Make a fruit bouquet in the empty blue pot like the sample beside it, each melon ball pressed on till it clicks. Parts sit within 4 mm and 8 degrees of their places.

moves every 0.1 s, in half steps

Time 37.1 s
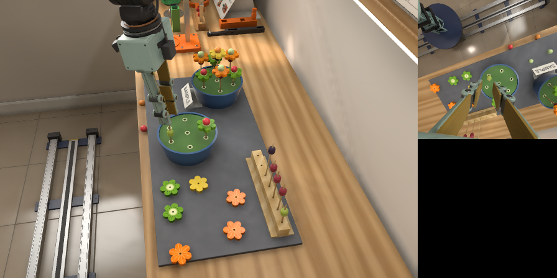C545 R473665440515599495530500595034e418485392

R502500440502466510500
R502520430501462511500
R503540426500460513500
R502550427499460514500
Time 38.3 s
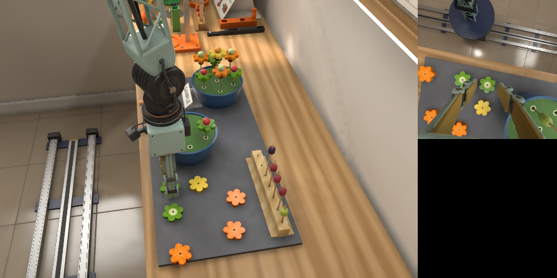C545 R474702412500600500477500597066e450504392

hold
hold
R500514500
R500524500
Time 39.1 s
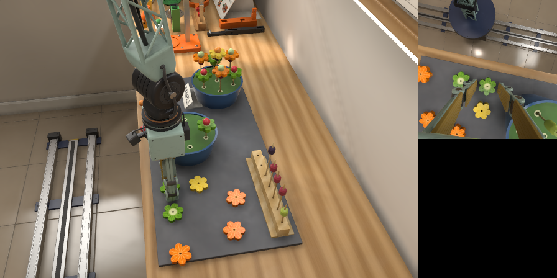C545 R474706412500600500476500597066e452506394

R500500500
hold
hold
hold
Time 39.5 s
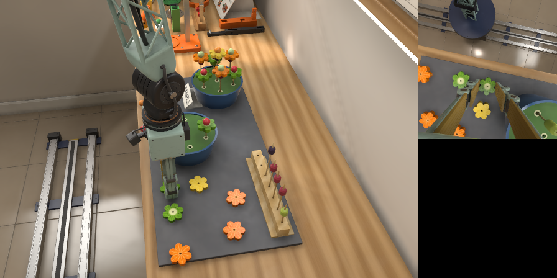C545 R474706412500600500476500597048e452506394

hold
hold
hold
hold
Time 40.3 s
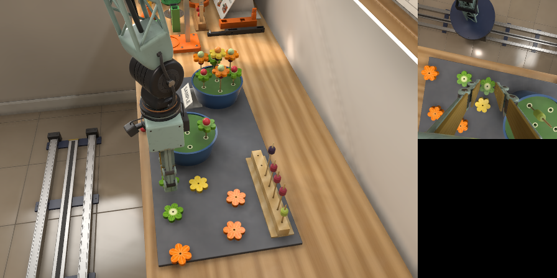C545 R474695412500600500476500597045e445498388

R500368516500510500500
R499376533499518502500
R499410558497532503500
R500448580500544503500
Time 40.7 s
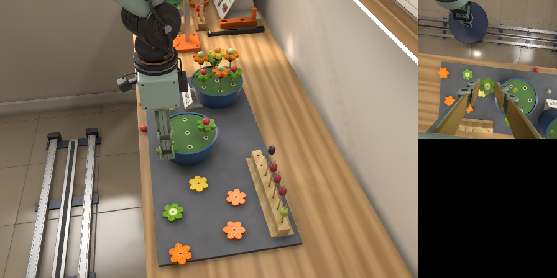C545 R474671416501600500486500599045e428484379

R501490601500554503500
R498512604500556503500
R499522587500546500500
R501516560503532500500
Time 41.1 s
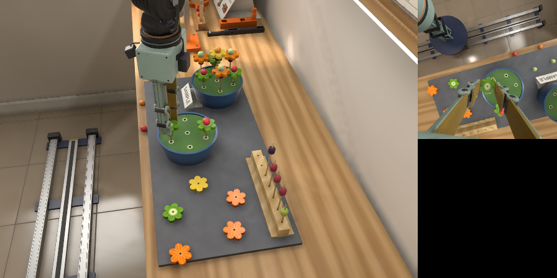C545 R474670438500600498527502596045e427489391

R499506530506518499500
R500504510
hold
hold
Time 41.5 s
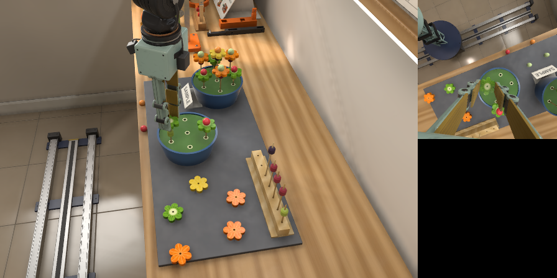C545 R474671442500600500535500594045e427490392

R500506500
R499512502
R502520501
R500522500
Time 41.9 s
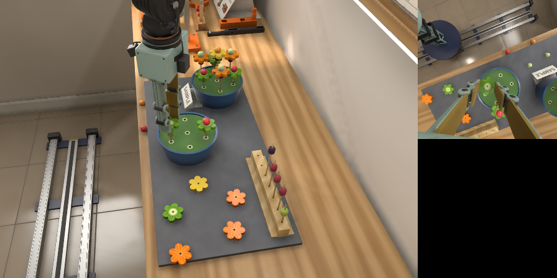C545 R474673442500600500535500594045e429491393

R500524500
R500524500
R500516500
R500506500
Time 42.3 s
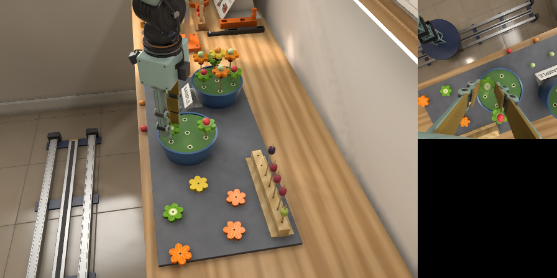C545 R474678442500600500535500594045e431494396

hold
hold
R500500500500500500517
hold
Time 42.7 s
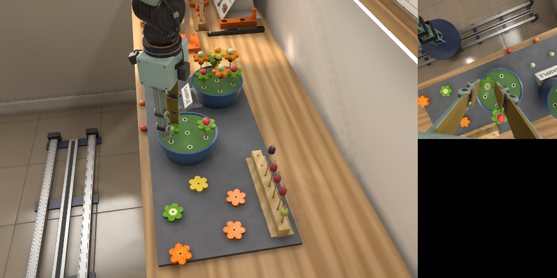C545 R474678442500600500535500594045e431494396

hold
hold
hold
hold
R500496500
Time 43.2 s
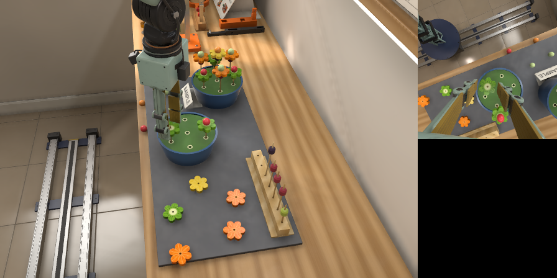C545 R474678442500600500535500594062e431494396

R500474500
R500452500
R500460500
hold
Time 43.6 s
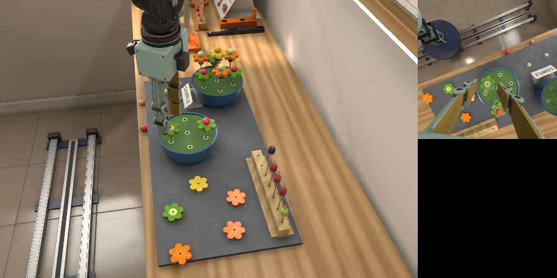C545 R474670442500600501535499594062e427490392

hold
hold
R496484502500498500500
R491472508500494500500
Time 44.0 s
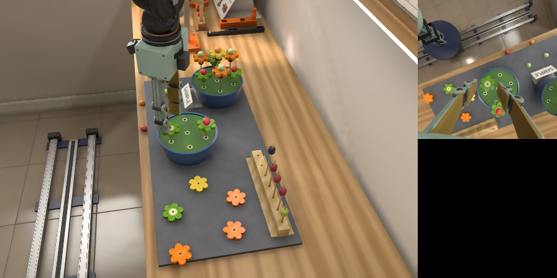C545 R474670442500600500534500594062e427489392

R477476525500488500500
R462498544500480500473
R445522561497472500500
R435536571500466500500
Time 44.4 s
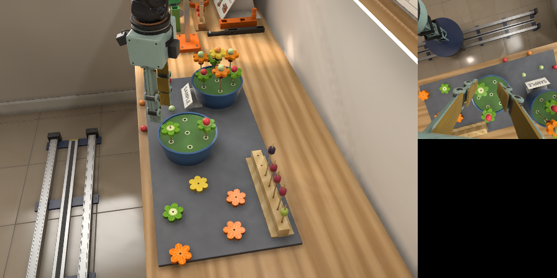C545 R468668449500600500524500597062e422489396

R434548575502464501500
R435554571502466501500
R440566565503468503500
R447580560504472501500
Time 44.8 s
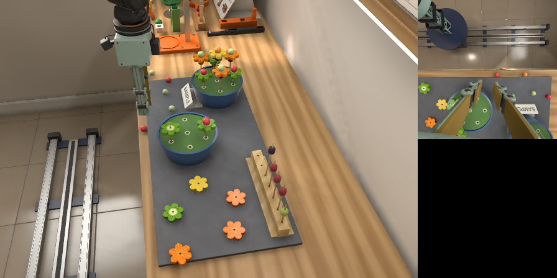C545 R452680466500600498495502600035e417497412

R462594544504480501500
R473598530503486503500
R486582514503492503500
R493554505504498501500
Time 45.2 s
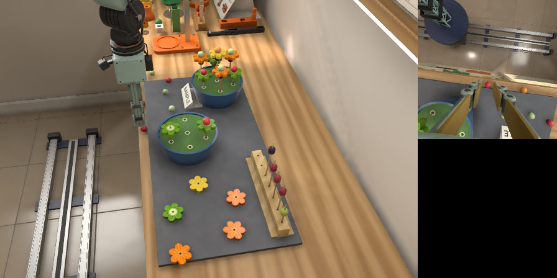C545 R446700473500600498483502599035e419511426

R498526499
hold
hold
R500498500
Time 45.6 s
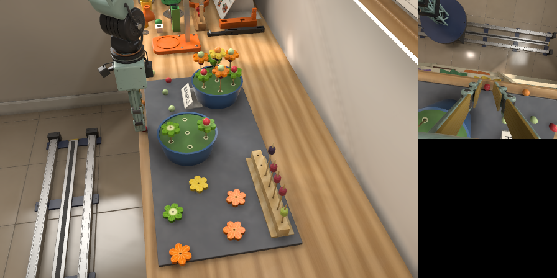C545 R446703473500600500483500599035e420513428

R502504501
R502520501
R502536501
R500530500
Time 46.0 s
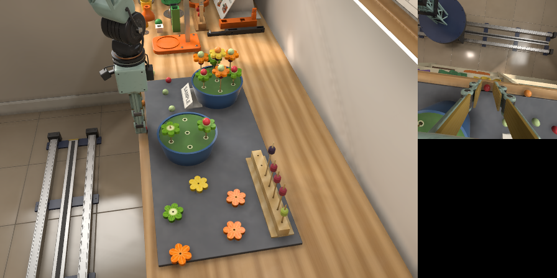C545 R446707473500600500483500599035e421515430

hold
hold
R500498500500500500484
hold
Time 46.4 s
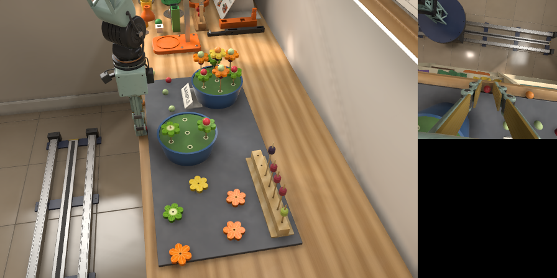C545 R446708473500600500483500599035e422516430

hold
hold
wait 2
R497500500500500500497
R493500499500500500510
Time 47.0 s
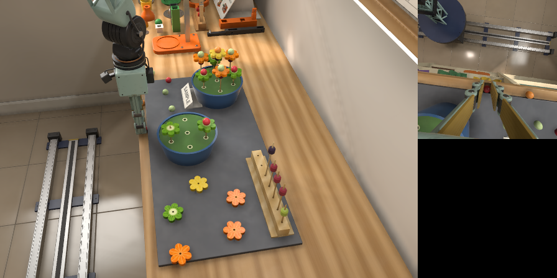C545 R446708473500600500483500599021e422516430

R494500501500500500508
hold
R500500500
hold
hold
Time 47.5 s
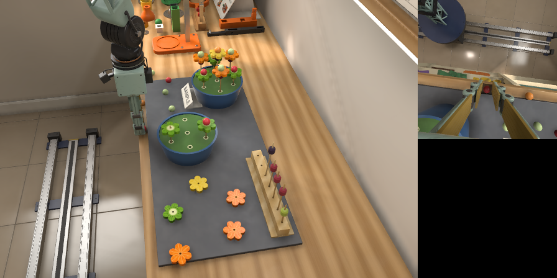C545 R445708473500600500483500599029e421516431

hold
R500500500500500500490
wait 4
R500500500500500500497
hold
hold
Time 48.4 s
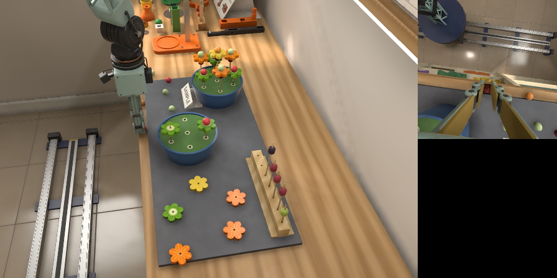C545 R445708473500600500483500599021e421516431

R500482500
R500458500
R501422498
R503398500
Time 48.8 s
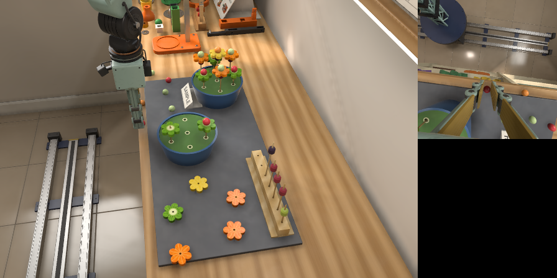C545 R445699473500600500483500599021e418510426

R506384492
R514384483
R532398464
R545418447
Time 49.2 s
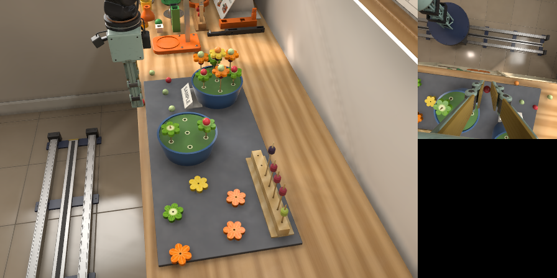C545 R448675469500600501483499599021e413494410

R562454429
R573482415
R578502409
R573510412
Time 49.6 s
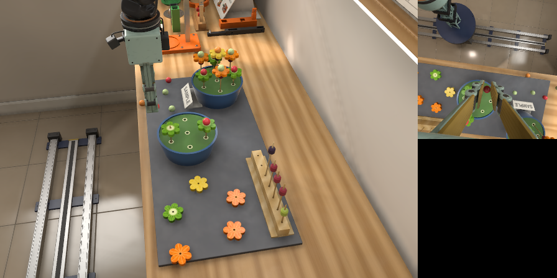C545 R463669452499600501483499599021e420489397

R557510433
R536508455
R518504478
hold
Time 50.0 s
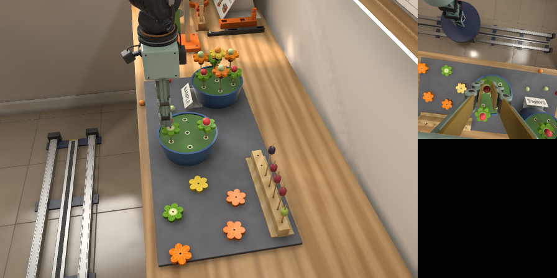C545 R471671442499600501483499599021e426489392

hold
hold
R500506500
R500514500
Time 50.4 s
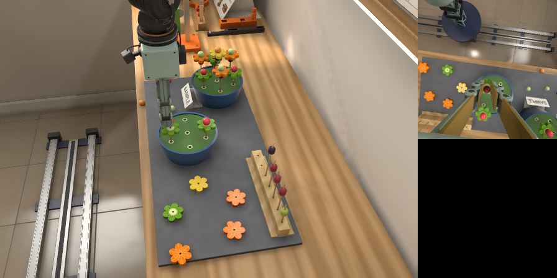C545 R472671442500600500483500599021e426489393

R500518500
R500516500
R498512499
R500510500
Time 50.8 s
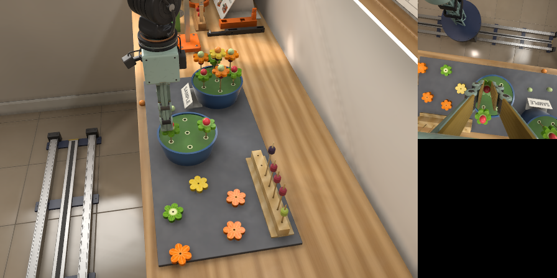C545 R472674442500600500483500599021e428491394

R500506500
hold
hold
hold
R500502500500500500508
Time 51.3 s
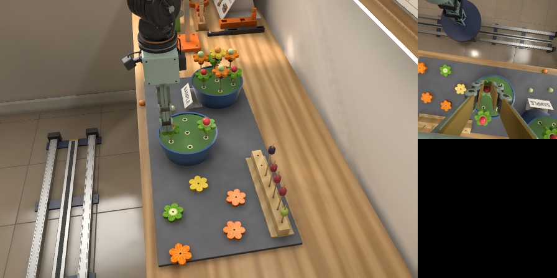C545 R471675442500600500483500599021e428491395

hold
hold
hold
hold
hold
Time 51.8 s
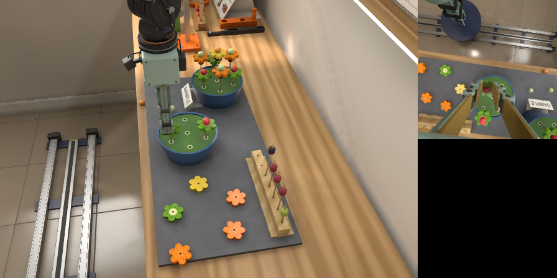C545 R471675442500600500483500599029e428492395

R507490501
R516472503
R516468503
hold
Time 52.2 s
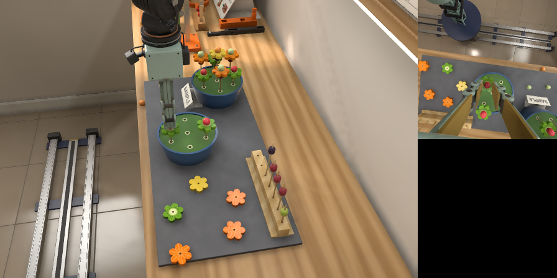C545 R474671442500600500483500599029e427490392

R502500501
R500502500
hold
R500500500500500500471
hold
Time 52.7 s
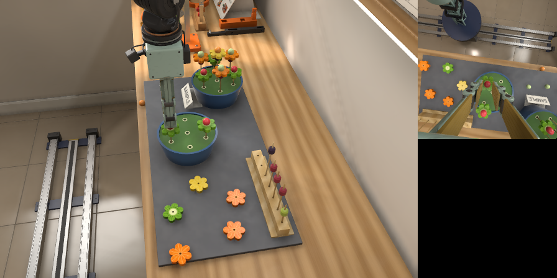C545 R474671442500600500483500599029e427490392

hold
hold
hold
hold
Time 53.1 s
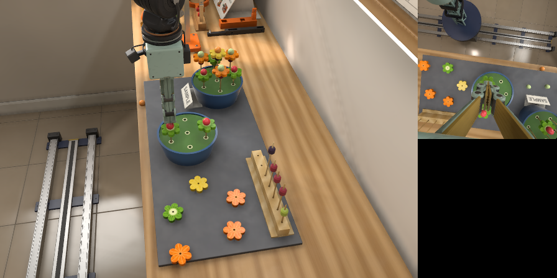C545 R474671442500600500483500599000e427490392

R500504500
R500512500
R500516500
R498518499
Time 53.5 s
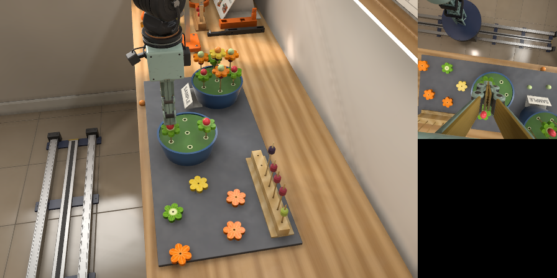C545 R474672442500600500483500599000e428491393

R498518499
R498524499
R498524499
hold
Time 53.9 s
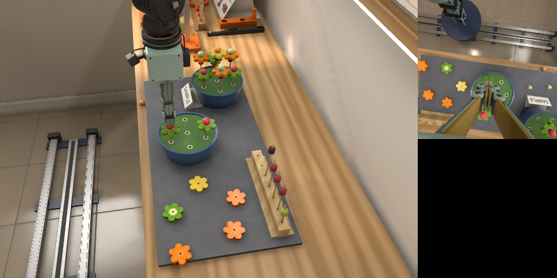C545 R474673442500600500483500599000e428491394

hold
hold
R498514499
R498502499
R503484497500498500500
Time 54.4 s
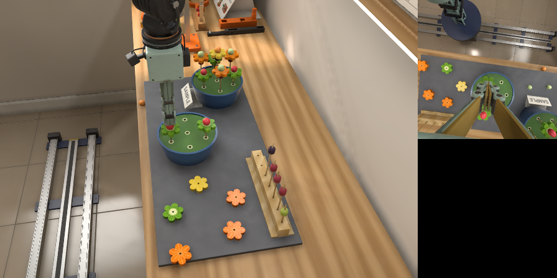C545 R474673442500600500483500599000e428491393

R508464493500496500500
R525444479501492498500
R543444463501484496534
R562464445501476496500
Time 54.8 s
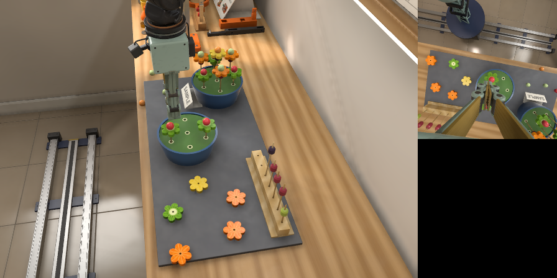C545 R479663438502600501477500597000e426486386

R573488435501472496500
R581504432501472493500
R579508430501472493500
R578510432501470493500
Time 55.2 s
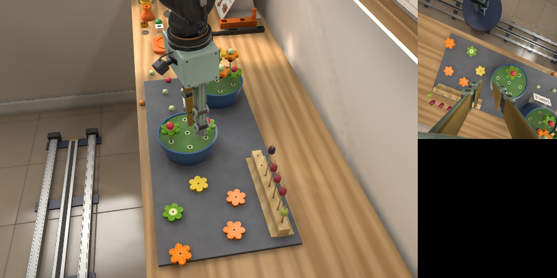C545 R493662425504600503459499591034e433485376

R579510430502470491500
R579508430502470491500
R579510430502472491500
R581512432502472491500
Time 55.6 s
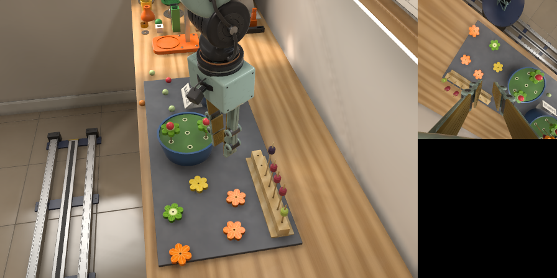C545 R512664409507599508438498578034e442487367

R578510429503470493500
R578510429503470493500
R579510430503472493500
R578508432503472493500
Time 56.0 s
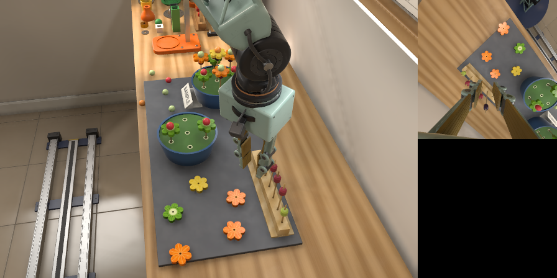C545 R527666396508599513423498564034e453490356

R575512432503472493500
R570524438503474493500
R561536446504478495500
R539546467503486497500
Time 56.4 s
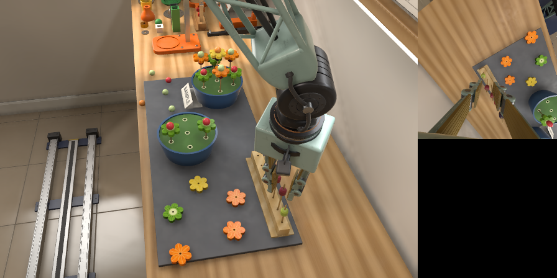C545 R544671380508598519411498545034e464497347

R517544485
R503528497
R500510500498500496500
hold
